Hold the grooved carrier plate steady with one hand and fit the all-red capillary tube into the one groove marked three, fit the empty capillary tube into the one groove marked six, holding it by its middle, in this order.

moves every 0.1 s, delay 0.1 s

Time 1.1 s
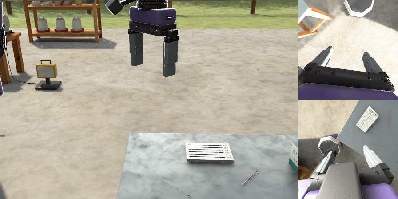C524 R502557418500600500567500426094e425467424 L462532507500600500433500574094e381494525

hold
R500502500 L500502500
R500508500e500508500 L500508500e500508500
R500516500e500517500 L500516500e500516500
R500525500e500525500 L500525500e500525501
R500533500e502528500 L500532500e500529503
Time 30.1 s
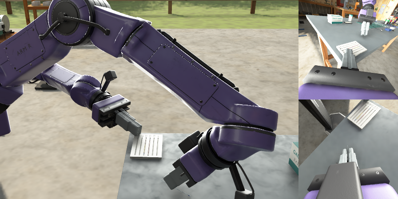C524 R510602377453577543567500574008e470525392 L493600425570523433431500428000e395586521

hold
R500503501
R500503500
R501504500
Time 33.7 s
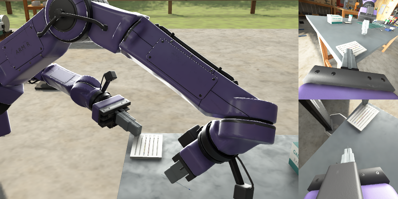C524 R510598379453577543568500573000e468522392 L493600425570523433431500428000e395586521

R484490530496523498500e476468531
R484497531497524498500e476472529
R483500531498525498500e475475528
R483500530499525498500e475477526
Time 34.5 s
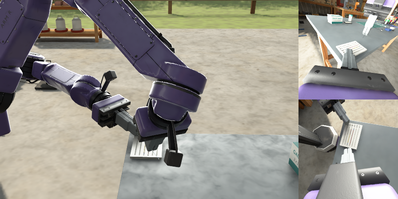C524 R499593397482581556595500531000e452504410 L493600425570523433431500428000e395586521

R484502530504524501500e477490526
R485509533505523501500e480492521
R487517535505520501500e485496518 L501505500
R492521531504514501500e493499514
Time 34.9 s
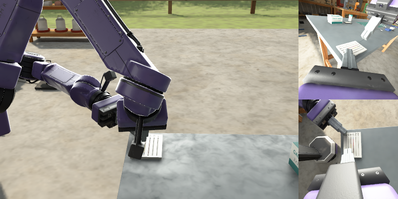C524 R494593407497579561600499505000e446501420 L493600425570523433431501428000e395586521

R496521523
R499515513
R500509506
L501504501
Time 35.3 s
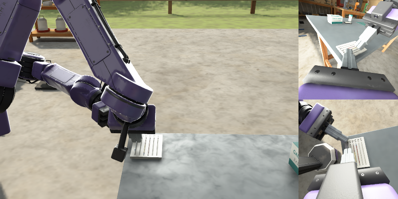C524 R492599416504577564600500493000e444501423 L493600425570523433431500428000e395586521

hold
hold
hold
R501502500
R501503500
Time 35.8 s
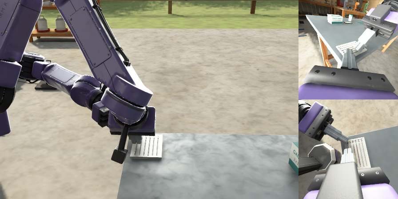C524 R492600416504577564600500493000e445501423 L493600425570523433431500428000e395586521

R501504500
hold
hold
hold
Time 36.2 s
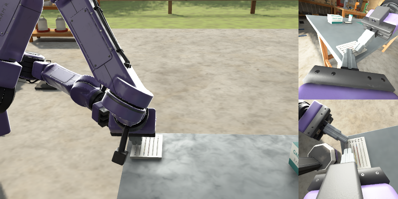C524 R492601416504577564600500493000e445501423 L493600425570523433431500428000e395586521

hold
R501501500500500500510
hold
hold
hold
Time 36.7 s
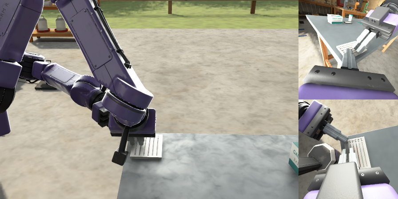C524 R492601416505577564600500493010e445502423 L493600425570523433431500428000e395586521

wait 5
R501501500
hold
hold
R501493501497500500500
R502486501494500500500
R504485502489500501500
R506491502484500501540 L499503501
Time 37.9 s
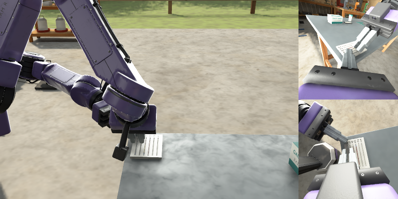C524 R493598416504580560600500493010e442501426 L493600425570523433431500428000e395586521

R507498502480500501540e486509543 L498497503
R508502501478500501540e488514546 L495490506
R507504500478500501540e489517545 L489482512
R506503499479500501527e489516537 L483478516
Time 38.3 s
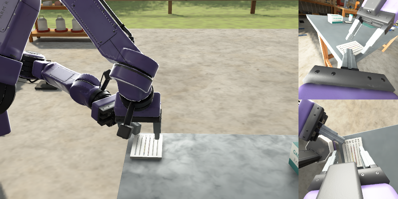C524 R495598417503590544600500493081e439503436 L493599426570524433431500428000e395586522

R504503499485500501500e490503513 L484482514
R502501499491500501500e489489487
Re489478465
Re489475454
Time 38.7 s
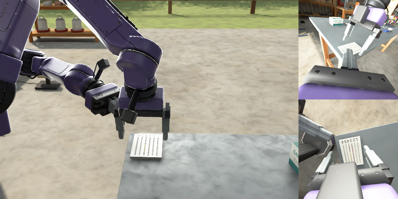C524 R496599416502596529600500493094e436505443 L488593430570524433431500427000e393585528

Re490477449
R501500500498500500500e491483458 L497498503500500500540
R503501500492499500500e494494489 L490493510500500500540
R505503498485499500500 L482486517500500500540
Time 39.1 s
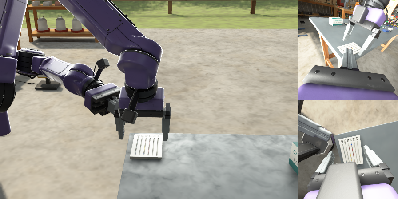C524 R496599416502596527600501493094e432498429 L488593430570524433431500428015e392584528

R506504497480499501500 L476482523500500500520
R505504497479500501500 L475481524
R505503497483500501500 L480484519
R503502497488500500500 L486489512
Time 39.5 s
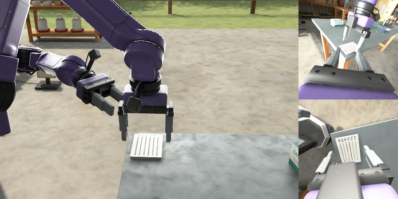C524 R498600415500600508600500493094e432500435 L481588437571524433431500427050e389584536

hold
R501500499497500500500
hold
R500500500
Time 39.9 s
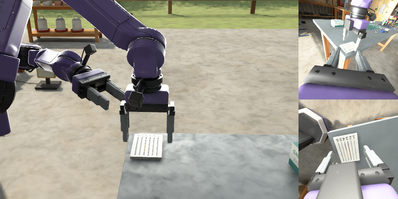C524 R499600414500600500600500493094e431502441 L478586439570524433431500427050e387582540

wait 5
R499499500
hold
hold
hold
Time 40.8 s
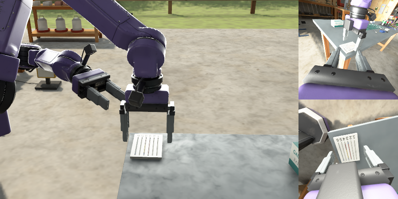C524 R498600414500600500600500493094e431502441 L478586439570524433431500428050e387582540

R500506500
R499512500
R499515500
R499513500
R499509500
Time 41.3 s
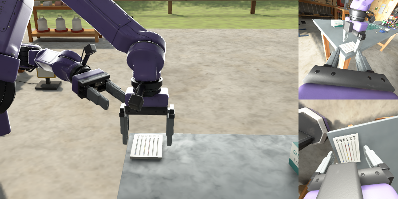C524 R498603414500600500600500493094e433503441 L478586439570524433431500428050e387582540

hold
hold
hold
hold
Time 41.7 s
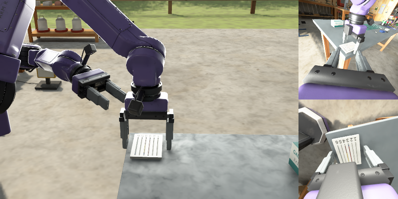C524 R498605414500600500600500493094e434503441 L478586439570524433431500428050e387582540

R500500500500500500472
hold
hold
hold
hold
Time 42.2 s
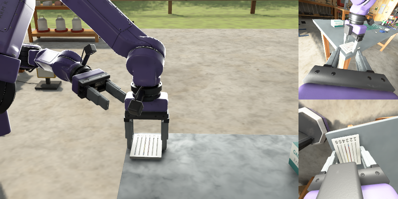C524 R498605414500600500600500493072e434503441 L478586439570524433431500428050e387582540

hold
R503496500500504500500
R507492499500508500500
R512492498500515500500e506505506
R515494497500519500500
R518498496500522500500
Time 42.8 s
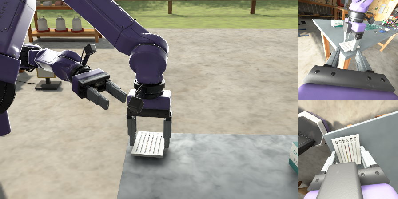C524 R500603414500600500599500484072e434503441 L478586439570524433431500428050e387582540

R519499496500524500500
R520500495500524500500
R520499496500524499500
R519500496500524499500e516511504
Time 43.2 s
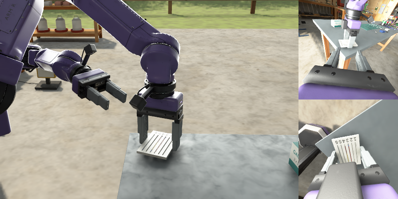C524 R506603413500600500591500459072e439506443 L478586439570524433431500428050e387582540

R519500496500524499500
R519500496500524500500
R519500496500524500500
R520499496500524500500
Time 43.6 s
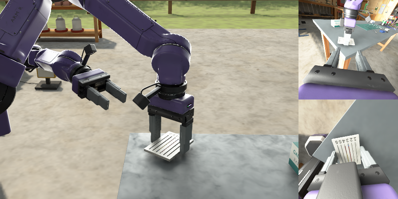C524 R512603411500600500577500437072e444509443 L478586439570524433431500428050e387582540

R519499496500524500500
R519499496500524500500
R519500496500524500500
R519500496500524500500e515512500
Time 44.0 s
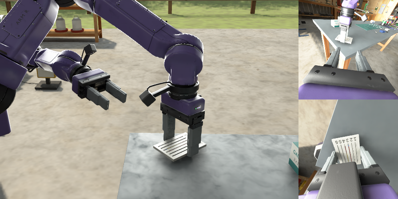C524 R518603410500600500558500419072e449512443 L478586439570524433431500428050e387582540

R520500496500524499500
R519500496500524499500
R520500496500525499500
R519499496500524500500
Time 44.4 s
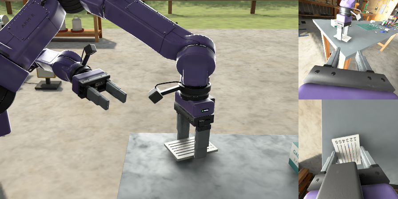C524 R525603409500600500534500406072e454515442 L479586439570524433431500428050e387582540

R519500496500524500500
R519500496500524500500
R519502496500523500500
R515504497500519500500e512512498
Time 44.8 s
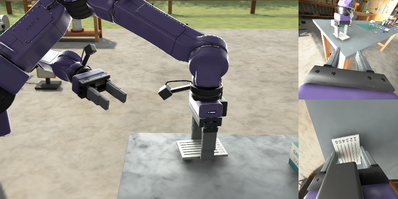C524 R532603407500600500505500400072e460519440 L478586439570524433431500428050e387582540

R510506498500513500500
R505506499
R502504500500503499500
hold
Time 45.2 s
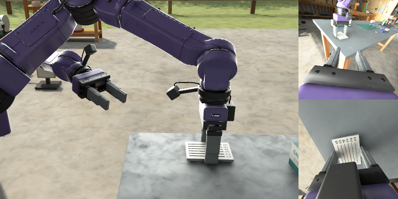C524 R534605407500600500494500400072e462522439 L479586439570524433431500428050e387582540

hold
R500500500
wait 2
R500500500500500500522
hold
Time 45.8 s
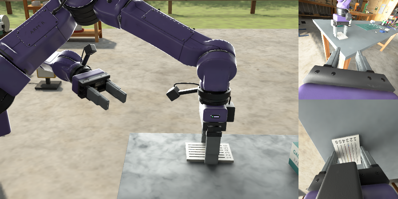C524 R534605407500600500493500400074e462522440 L478586439570524433431500428050e387582540

hold
hold
R499493500
R498480500
R494462500
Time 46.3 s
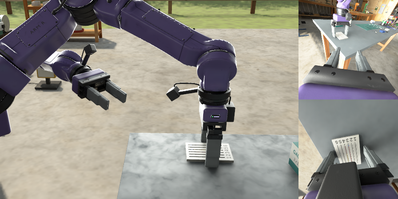C524 R534605407500600500493500400094e462522440 L478586439570524433431500428050e387582540

R486447501e477477500
R482444501e474476502
R482454501
R488470501
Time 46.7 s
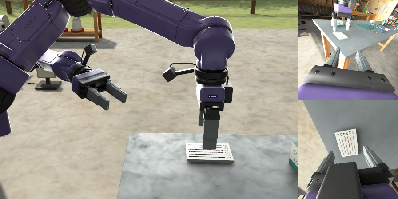C524 R531591407500600500493500400094e456516439 L479586439570524433431500428050e387582540

hold
R497495500
hold
R499499500
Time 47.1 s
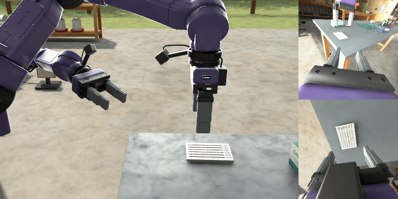C524 R528584407500600500493500400094e452513440 L478586439570524433431500428050e387582540

hold
hold
hold
hold
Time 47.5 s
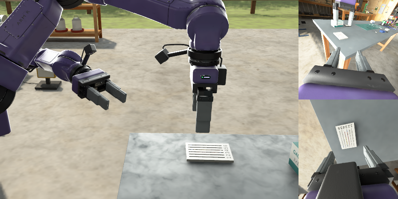C524 R528584407500600500493500400094e452512440 L478586439570524433431500428050e387582540

hold
hold
hold
hold
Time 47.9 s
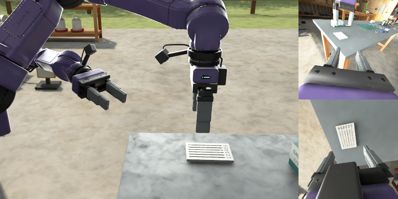C524 R528584407500600500493500400094e452512440 L478586439570524433431500428050e387582540

hold
hold
hold
hold
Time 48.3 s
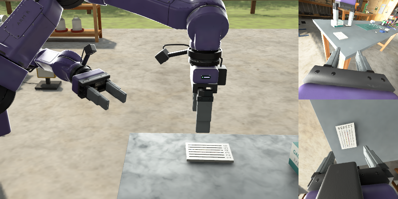C524 R528584407500600500493500400094e452512440 L478586439570524433431500428050e387582540

done
